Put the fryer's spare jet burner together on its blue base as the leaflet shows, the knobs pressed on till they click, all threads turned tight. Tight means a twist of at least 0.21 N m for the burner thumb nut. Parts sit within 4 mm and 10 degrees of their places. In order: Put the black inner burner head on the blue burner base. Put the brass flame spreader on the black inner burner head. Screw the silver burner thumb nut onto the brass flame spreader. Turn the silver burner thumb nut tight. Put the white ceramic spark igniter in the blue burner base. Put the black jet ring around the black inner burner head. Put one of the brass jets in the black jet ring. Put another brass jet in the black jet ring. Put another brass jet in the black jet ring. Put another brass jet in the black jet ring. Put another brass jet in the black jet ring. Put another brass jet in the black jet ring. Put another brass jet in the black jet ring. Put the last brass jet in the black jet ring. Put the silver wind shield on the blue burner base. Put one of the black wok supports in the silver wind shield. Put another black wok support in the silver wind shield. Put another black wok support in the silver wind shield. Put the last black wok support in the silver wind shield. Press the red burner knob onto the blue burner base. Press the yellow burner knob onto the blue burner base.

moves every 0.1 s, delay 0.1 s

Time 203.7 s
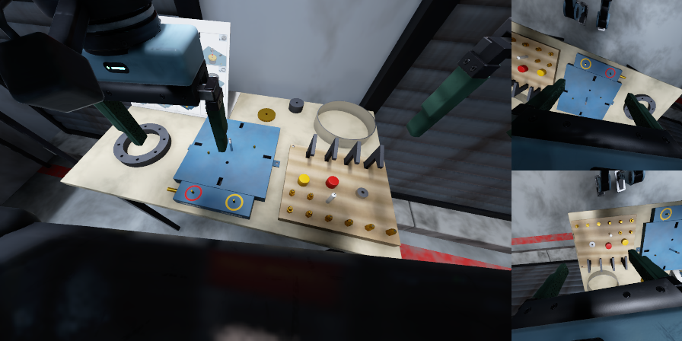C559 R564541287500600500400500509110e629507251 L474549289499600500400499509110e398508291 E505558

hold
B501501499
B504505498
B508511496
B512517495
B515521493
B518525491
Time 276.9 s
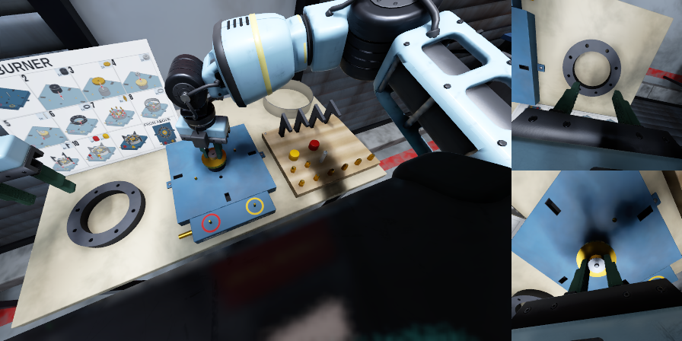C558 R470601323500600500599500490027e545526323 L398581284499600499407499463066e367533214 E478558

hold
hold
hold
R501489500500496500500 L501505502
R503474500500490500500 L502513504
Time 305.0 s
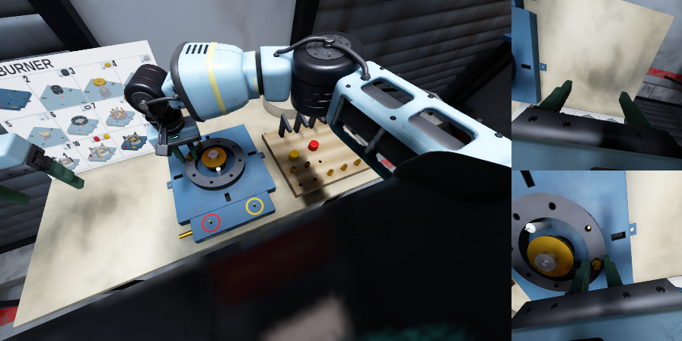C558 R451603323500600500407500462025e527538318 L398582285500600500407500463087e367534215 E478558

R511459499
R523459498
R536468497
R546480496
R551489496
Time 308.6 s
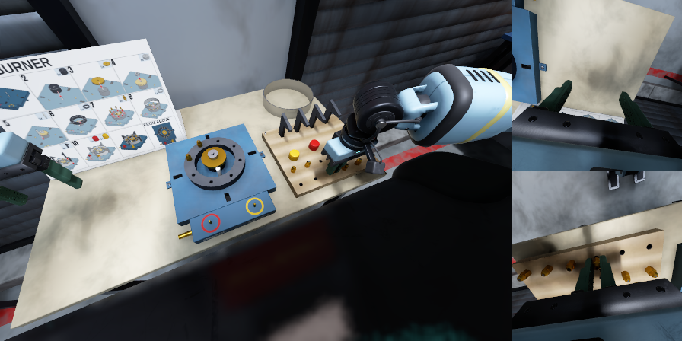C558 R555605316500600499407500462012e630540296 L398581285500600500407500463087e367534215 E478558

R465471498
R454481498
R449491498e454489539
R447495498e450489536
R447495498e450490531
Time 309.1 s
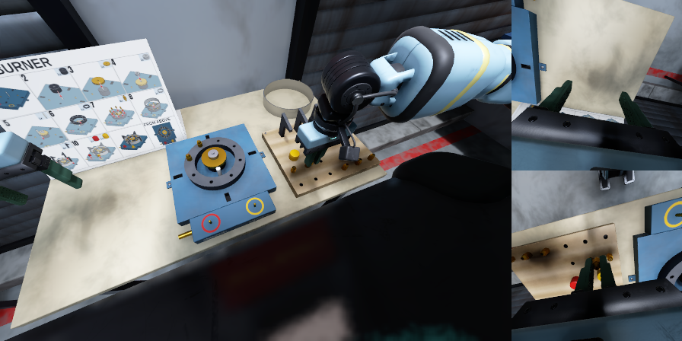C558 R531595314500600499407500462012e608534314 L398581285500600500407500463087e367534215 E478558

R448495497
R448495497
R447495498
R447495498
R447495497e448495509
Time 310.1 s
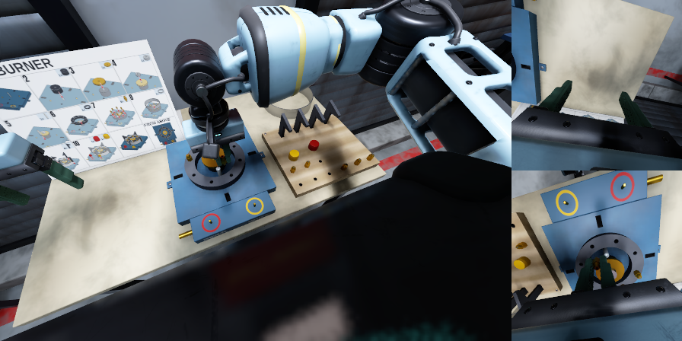C558 R474591311500600499407500462012e550530325 L398582286500600500407500463087e367534215 E478558

R452509498
R459517499
R475525500
R490526501
R499517501
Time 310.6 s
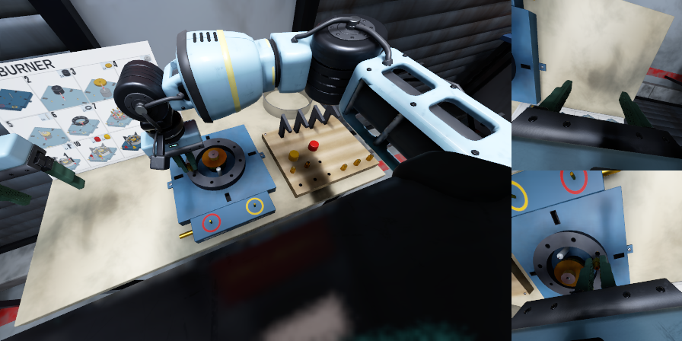C558 R456601310500600499407500462012e533537321 L398582285500600500407500463087e367534215 E478558

hold
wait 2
R500500500
hold
R500501499
R500504499
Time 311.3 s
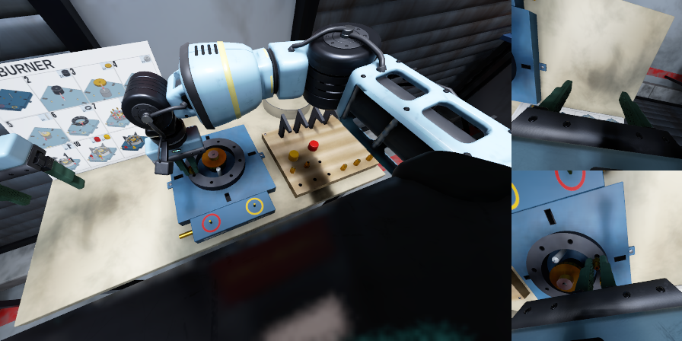C558 R456602310500600499407500462012e533538321 L398582285500600500407500463087e367534215 E478558

R500506499
R500506500
R500505500
R500505500
R500506500
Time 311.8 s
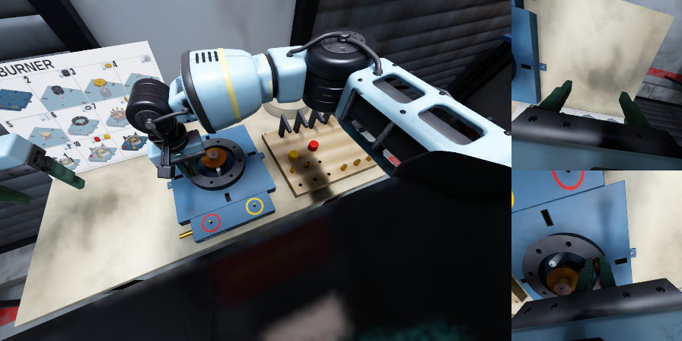C558 R456605310500600499407500462012e532539321 L398582285500600500407500463087e367534215 E478558

hold
hold
R500501500500500501513
hold
R500501500500500500500
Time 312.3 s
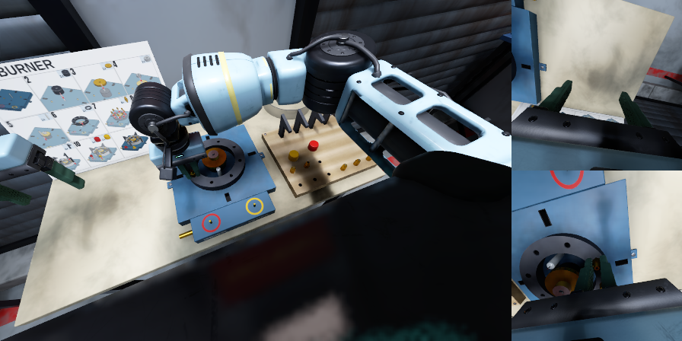C558 R456606310499600499407499462021e533540321 L398582285500600500407500463087e367534215 E478558

hold
R500499500
R501488500
R502472500
R511462501
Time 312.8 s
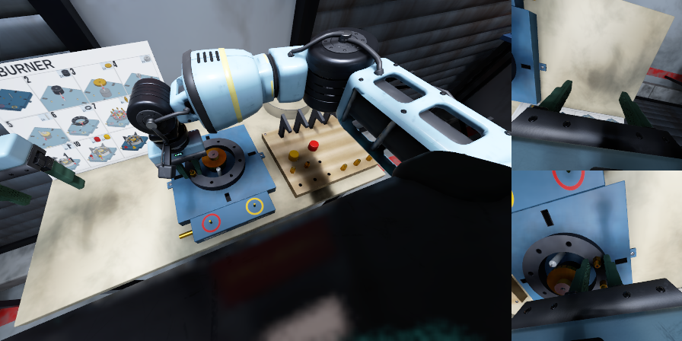C558 R457601310499600499407499462025e533537321 L398582285500600500407500463087e367534215 E478558

R524460502
R538470504
R548485504
R553495505
R555499505e553495505
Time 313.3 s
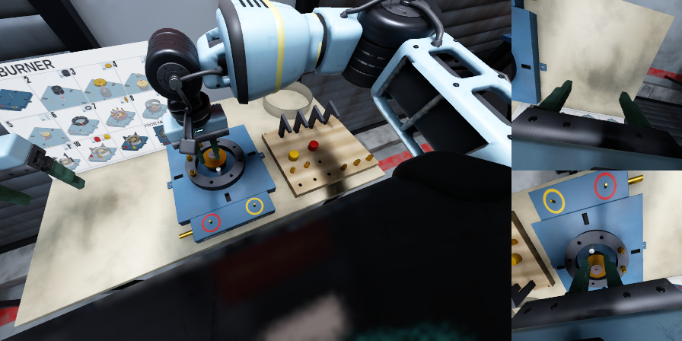C558 R477588312499600499407499462025e554530326 L398582285500600500407500463087e367534215 E478558

R555500505
R554501505
R554501505
R554501505
R554501504
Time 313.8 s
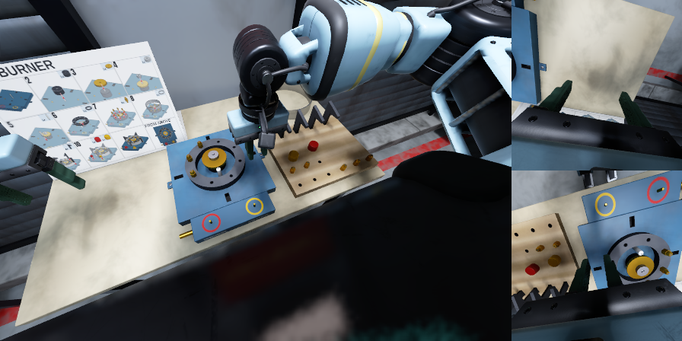C558 R507588315499600499407499462025e585531324 L398582286500600500407500463087e367534215 E478558

R554501504e554501482
R554500505
R554499505
R554499505
R554501504e547506464
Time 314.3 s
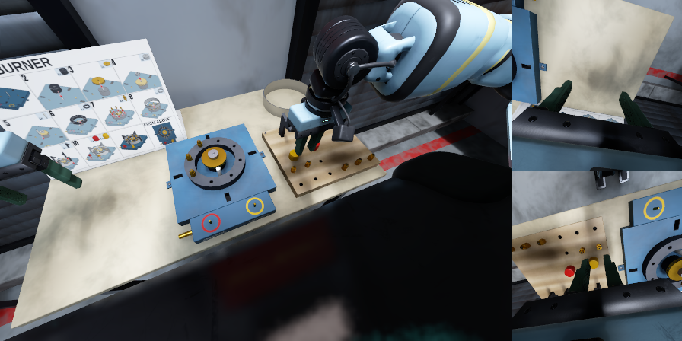C558 R536587318499600499407499462025e614533310 L398580285500600500407500463087e367534215 E478558

R553501504
R553502505
R550512505
R544524504
R530537503
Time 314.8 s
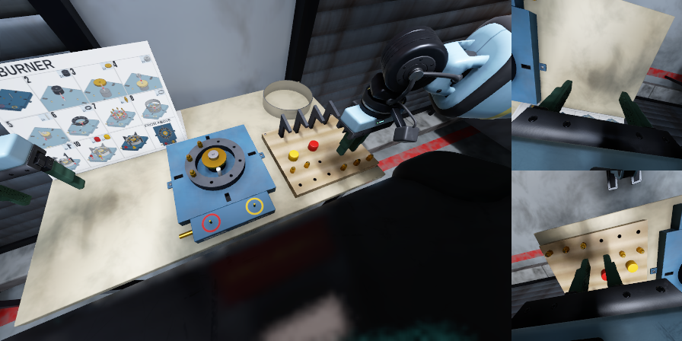C558 R564593321499600499407499462025e635539289 L398582285500600500407500463087e367534215 E478558

R515546502
R505545502
R501536501
R500522500
hold
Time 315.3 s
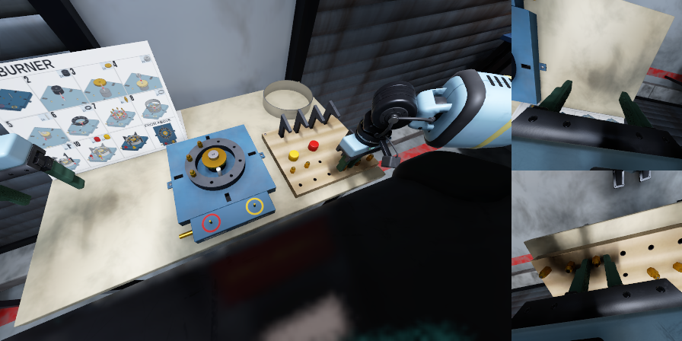C558 R568613321500600499408499462025e636542287 L398582285500600500407500463087e367534215 E478558

hold
hold
R500500500500500500474
hold
hold
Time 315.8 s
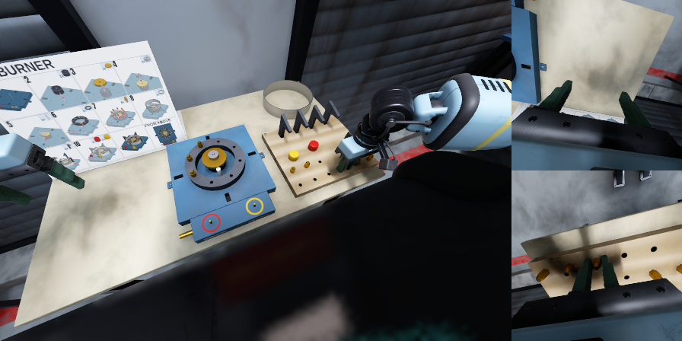C558 R568613321499600499407499462013e636542287 L398582285500600500407500463087e367534215 E478558

hold
hold
R499488500
R497471500
R483466503
R466471507e479491532
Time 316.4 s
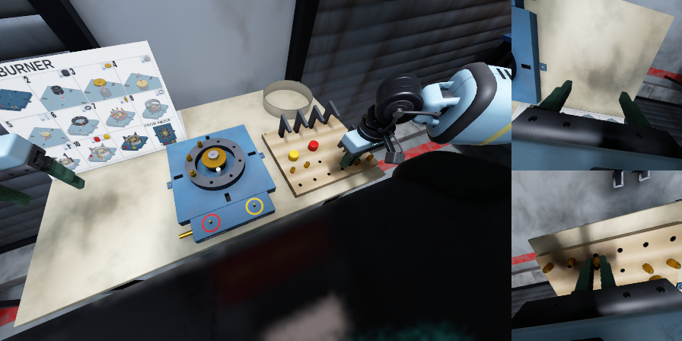C558 R565604322499600499407499462012e635541289 L398582285500600500407500463087e367534215 E478558

R454483512e468489543
R448493513
R446499512
R446499512
R446500512
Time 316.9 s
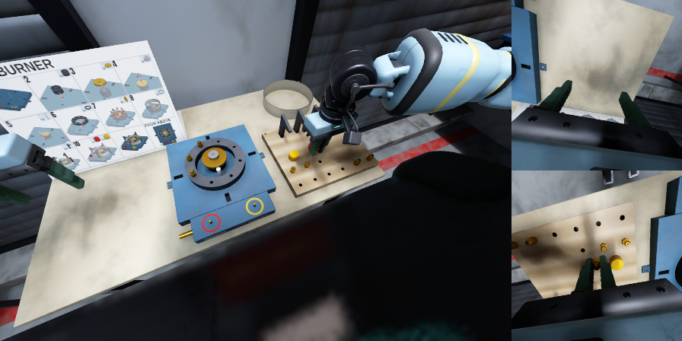C558 R538599328500600499407500462012e613537311 L398582285500600500407500463087e367534215 E478558

R445500513
R445500513
R446500512e447498521
R446500512e449496516
R446499513
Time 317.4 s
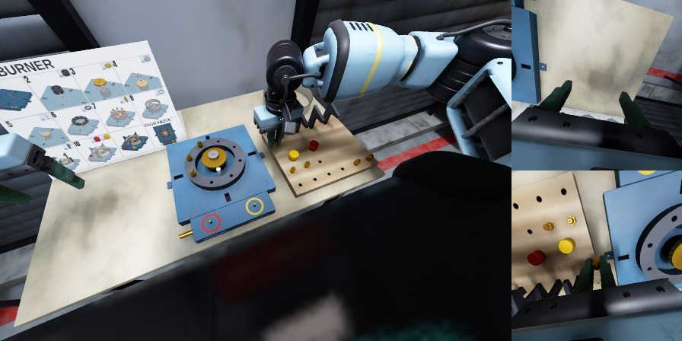C558 R508600334500600499407499462012e584537325 L398582286500600500407500463087e367534215 E478558

R446500512
R446500512
R446499512
R447500512
R456504511
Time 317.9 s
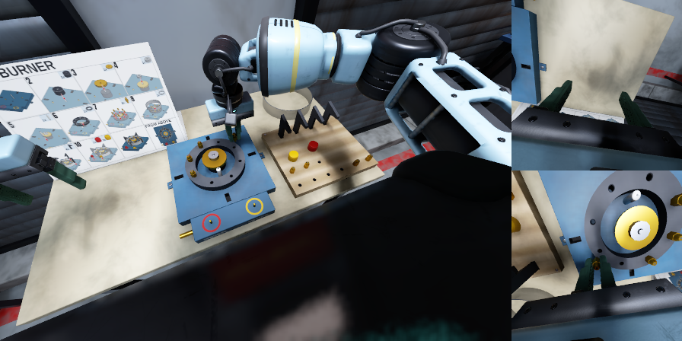C558 R478600341500600499407499462012e554539326 L398583286500600500407500463087e367535215 E478558

R470509508
R485509505
hold
R500501501
hold
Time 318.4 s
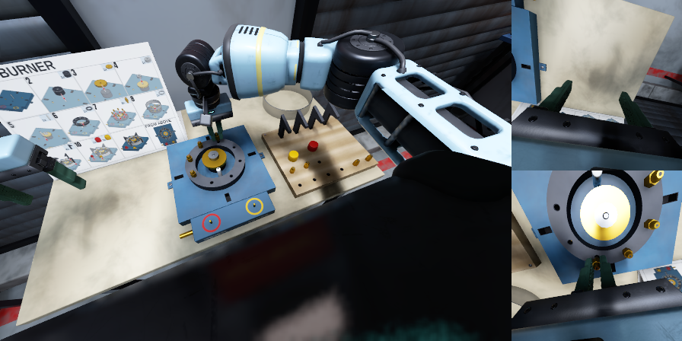C558 R470603343499600499407499462012e545541325 L398583286500600500407500463087e367535215 E478558

R500500500
R500501500
R500503500
R500506500
R500506500
R500506500
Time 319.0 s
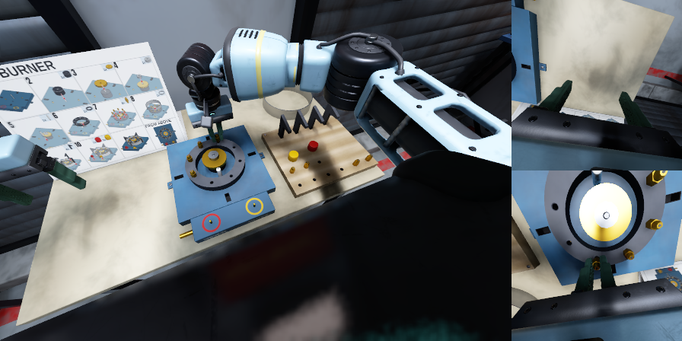C558 R469605343499600499407499462012e545542325 L398583286500600500407500463087e367535215 E478558

R500505500
R500506500
hold
R500502500
hold
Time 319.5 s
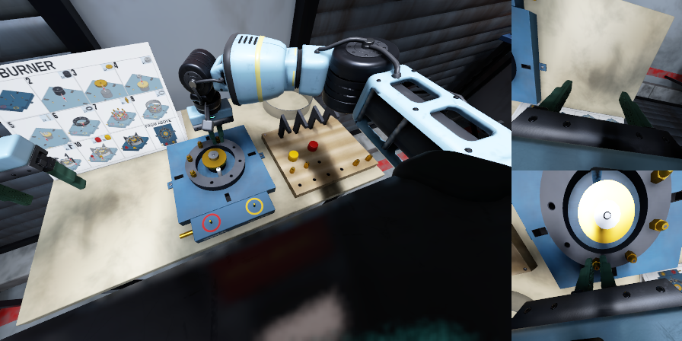C558 R469607343500600499407499462012e544543325 L398583286500600500407500463087e367535215 E478558

hold
R500501500500500500513
hold
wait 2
R501495500
R501480500
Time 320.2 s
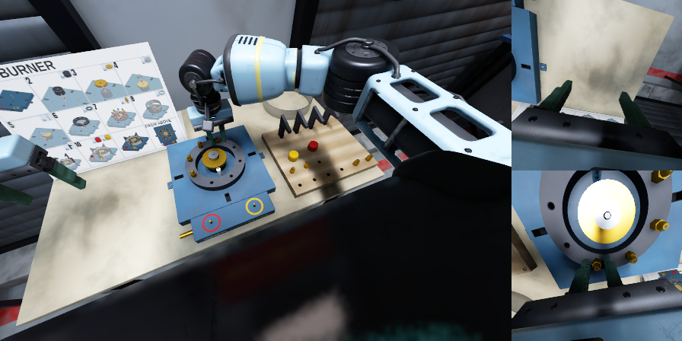C558 R469608342500600499407499462025e545543325 L398583286500600500407500463087e367535215 E478558

R505466499
R516459497
R529463495e532476504
R542476494
R550489492
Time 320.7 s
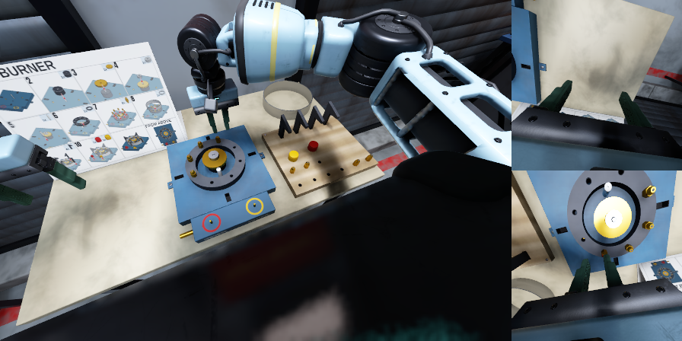C558 R478590341499600500407499462025e558532326 L398583286500600500407500463087e367535215 E478558

R554497491
R554500491
R553501492
R553501492
R554500491
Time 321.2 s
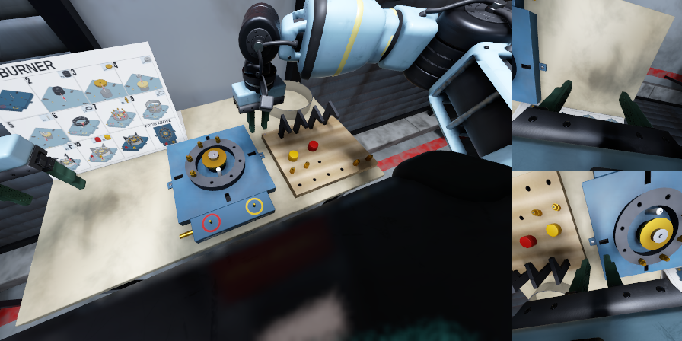C558 R507588337499600500407499462025e587533324 L398583286500600500407500463087e367535215 E478558

R554500491e550499481
R553500492
R553501491
R553500491
R553500491
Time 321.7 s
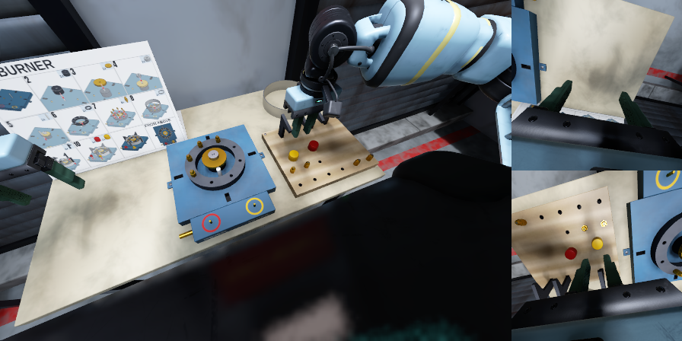C558 R537588332499600500407499462025e614534310 L398582285500600500407500463087e367534215 E478558

R553500492
R553501492
R553502492
R551506492
R546518492
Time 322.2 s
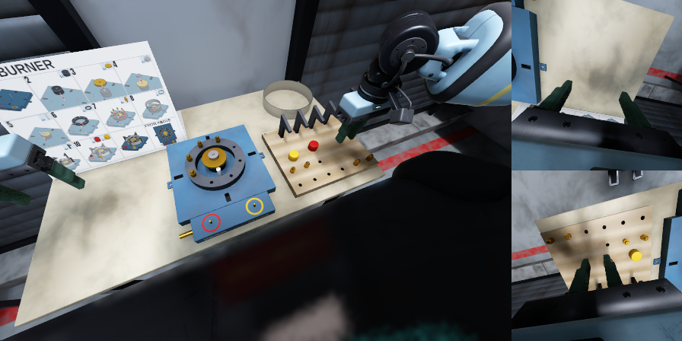C558 R565588328499600500407499462025e635539288 L398582285500600500407500463087e367534215 E478558

R537530494
R523542497
R510547499
R503541500
R500529501
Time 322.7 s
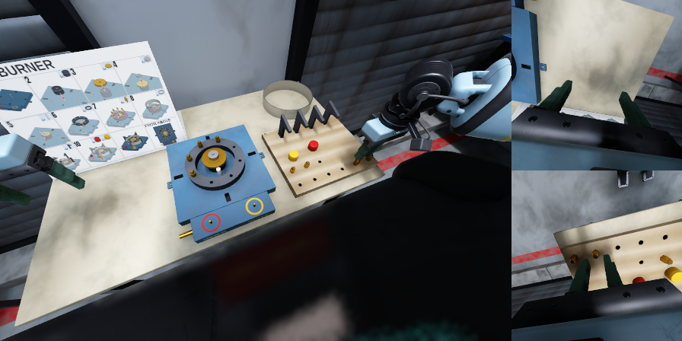C558 R579608326500600499408499462025e640541279 L398582285500600500407500463087e367534215 E478558

R499514500
R499504500
R500500500
hold
R500500500500500500474
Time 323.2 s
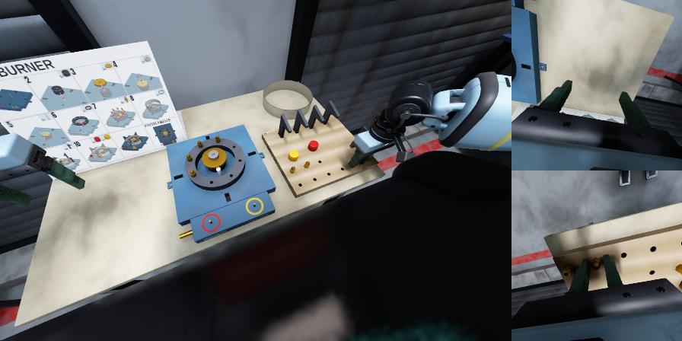C558 R579613326500600499407499462025e640542280 L398582285500600500407500463087e367534215 E478558

hold
hold
hold
R499494500
R498479499
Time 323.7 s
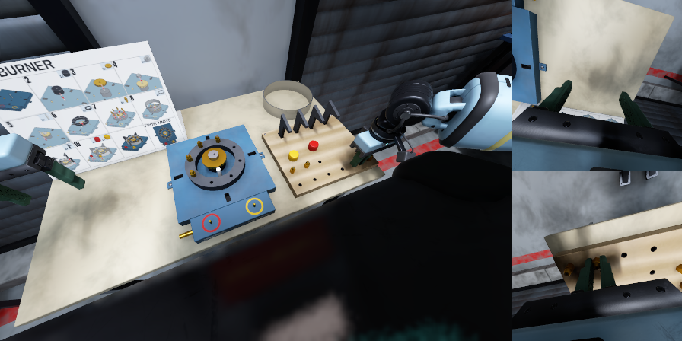C558 R579613326500600499407500462012e640542280 L398582285500600500407500463087e367534215 E478558

R491467498
R475467495
R459475493
R450487492e477495540
R446496491e469493544
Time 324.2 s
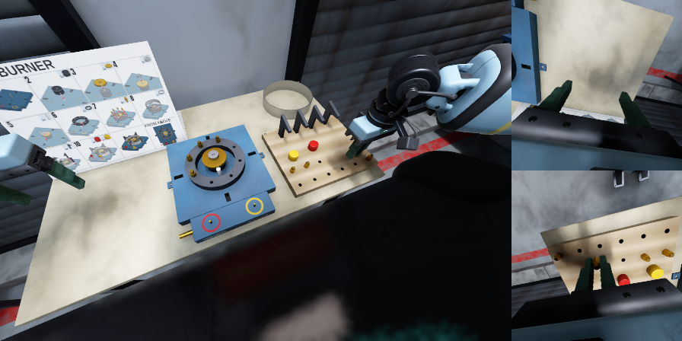C558 R566599324500600500407499462012e637541286 L398582285500600500407500463087e367534215 E478558

R445499490e465491544
R445499489e461494542
R445498490e457496540
R445499491e450497538
R445499491500500500500e449495534
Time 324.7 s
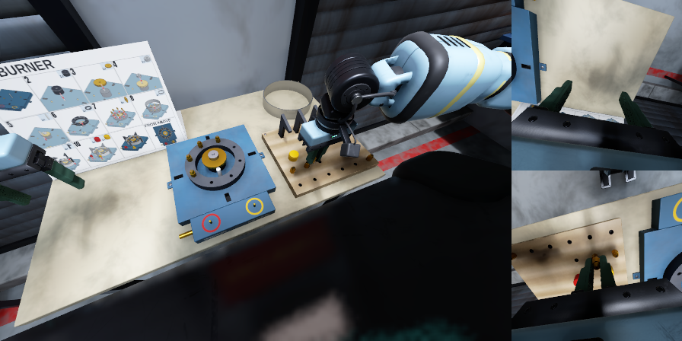C558 R534598317500600499407500462012e611536313 L398582285500600499407500463087e367534215 E478558

R445498490
R445499490
R445500490
R445498491e442497515
R445499490e441496510
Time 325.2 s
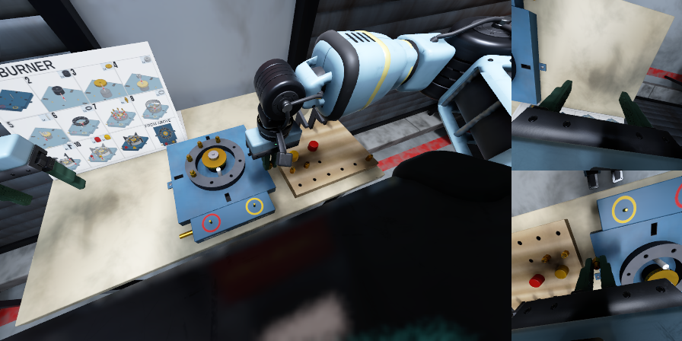C558 R504598312500600499407500462012e579535325 L398582285500600500407500463087e367534215 E478558

R445499490
R444498490
R445499490
R450502491
R466512494
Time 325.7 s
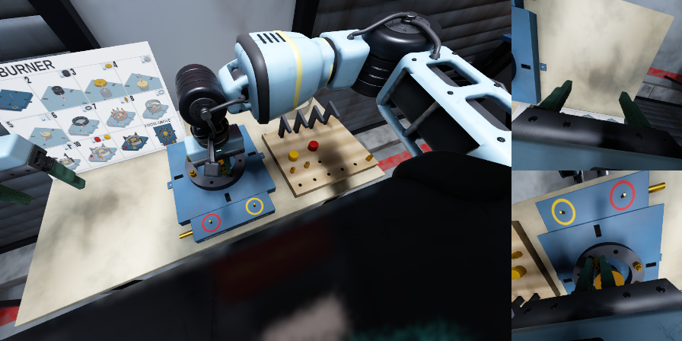C558 R474598306500600499407500462012e549536326 L398582285500600500407500463087e367534215 E478558

R482518498
R494512500
hold
hold
hold
R500500500
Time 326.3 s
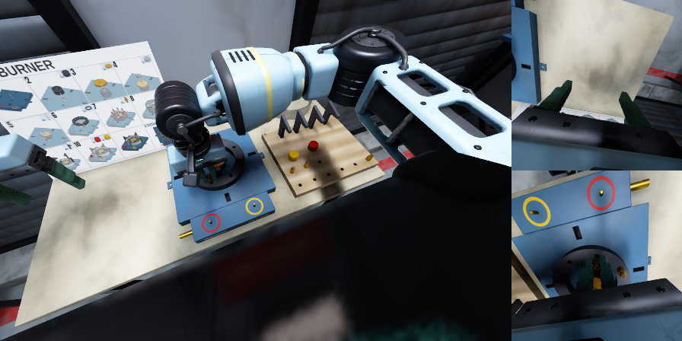C558 R469603305500600499407499462012e544539325 L398582286500600500407500463087e367534215 E478558

R500501499
R500502499
R500504499
R500505500
R500506500
R500506500
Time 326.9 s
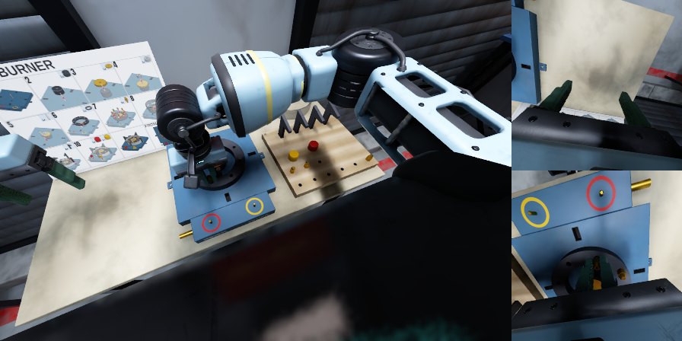C558 R469604305500600499407500462012e544540325 L398582285500600500407500463087e367534215 E478558

R500506500
R500505500
hold
hold
R500501500500500500513
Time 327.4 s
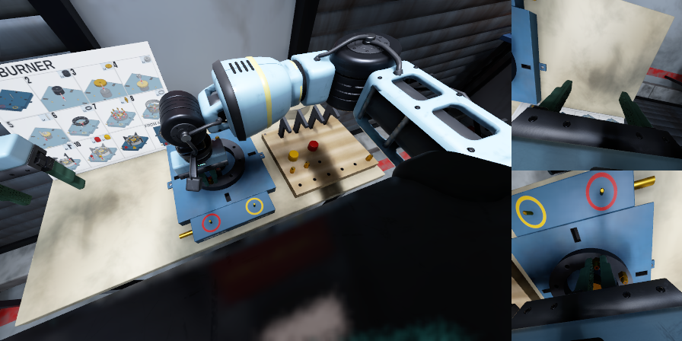C558 R469607305500600499407499462012e544541325 L398582286500600500407500463087e367534215 E478558

hold
hold
hold
R500496500
R501482500e503487501
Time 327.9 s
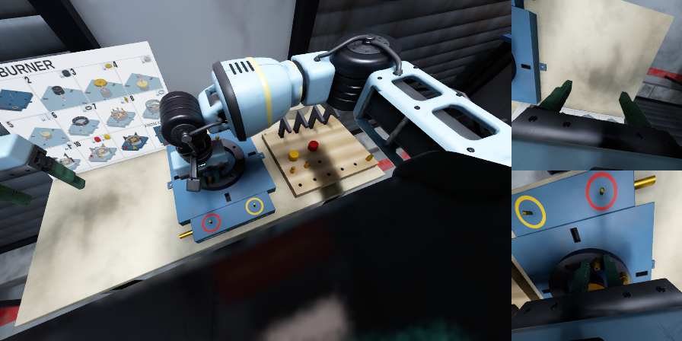C558 R469606305500600499407500462025e544541324 L398582285500600500407500463087e367534215 E478558

R506468501e506478501
R520464504
R534469507
R546483509
R552493510
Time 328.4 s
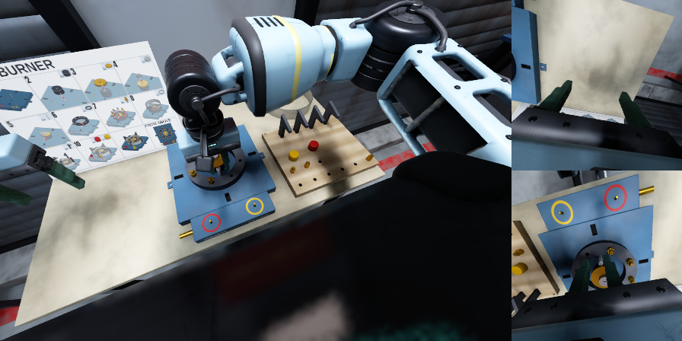C558 R483591308499600500407499462025e558532326 L398582285500600500407500463087e367534215 E478558

R553497511
R553498511
R553498511e557500491
R553498510e555497486
R553497510
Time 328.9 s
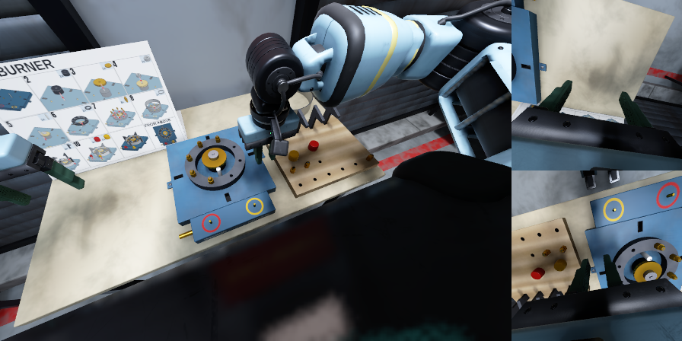C558 R512590314499600499407499462025e589532323 L398582285500600500407500463087e367534215 E478558

R553498511
R554499511
R553497511
R553497510
R553498510
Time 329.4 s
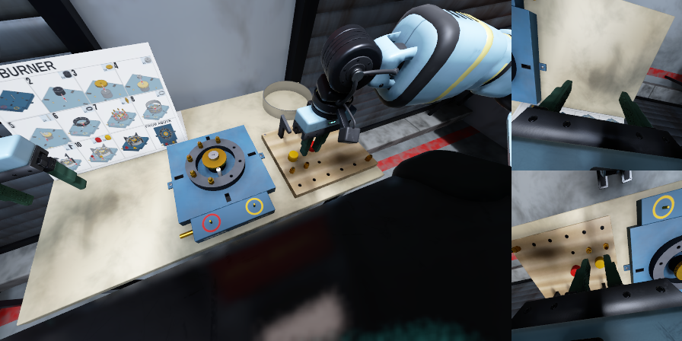C558 R541589320499600499407499462025e617536308 L398583286500600500407500463087e367535215 E478558

R553498511
R553498511
R553497511
R553498510
R552499510
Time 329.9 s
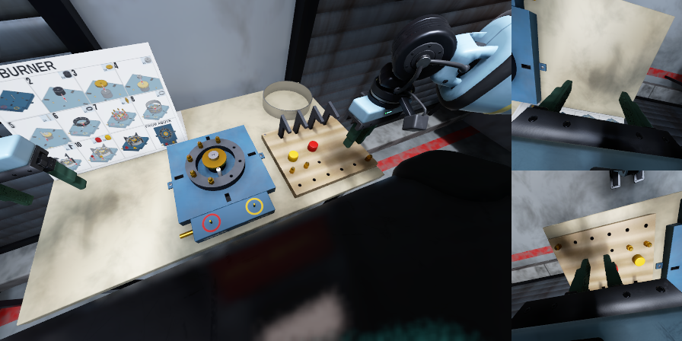C558 R570588326499600499407499462025e636539287 L398583286500600500407500463087e367535215 E478558

R551504511e517508467
R545518510e513509473
R535532507e509507480
R520543505500500500500e504504489 Le501500500
R508549503
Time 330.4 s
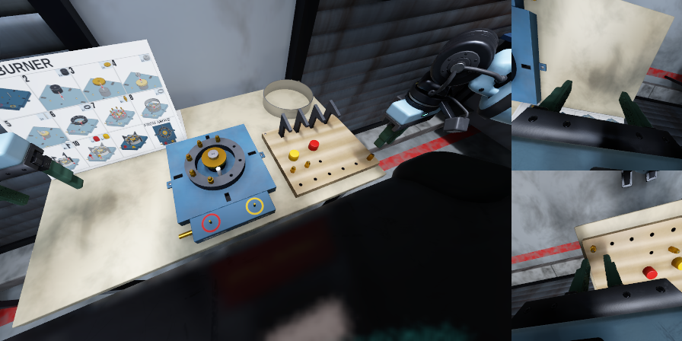C558 R591598330500600499407499462025e643541273 L398581285500600500407500463087e367534215 E478558

R501543501
R500531500
R500516500
hold
hold
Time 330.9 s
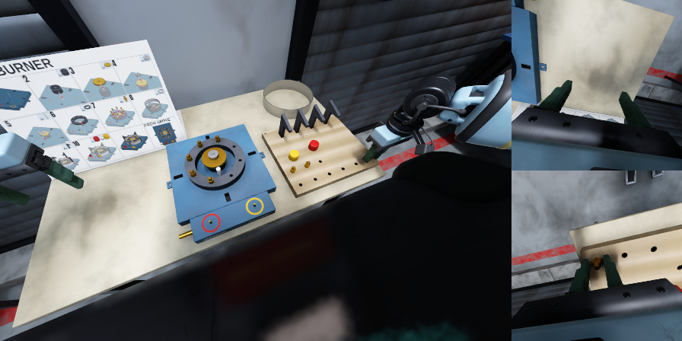C558 R591613330500600499407499462025e642541274 L398581285500600500407500463087e367534215 E478558

hold
hold
R500500500500500500474
hold
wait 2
R499496500
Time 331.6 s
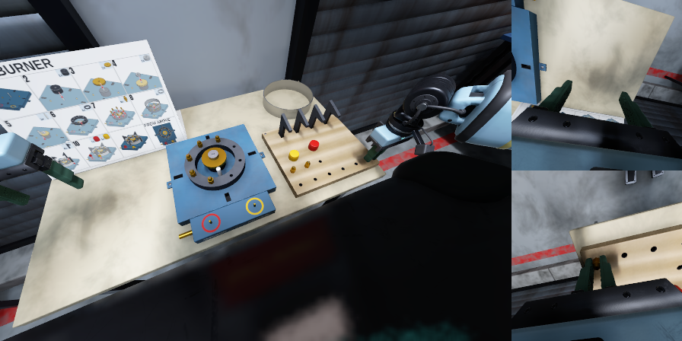C558 R591613330500600499407499462012e642541274 L398581285500600500407500463087e367534215 E478558

R498482500
R494469500
R478467500
R462474502
R452486504e482497537
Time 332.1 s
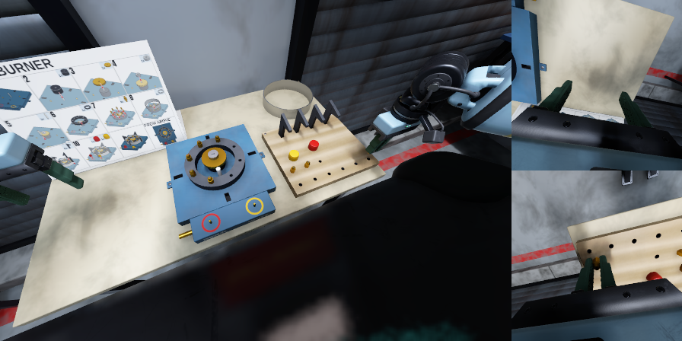C558 R582600331500600500407500462012e640541279 L398581285500600500407500463087e367534215 E478558

R448496504e477494542
R446500504e473493543
R446500504
R447500504
R446500504
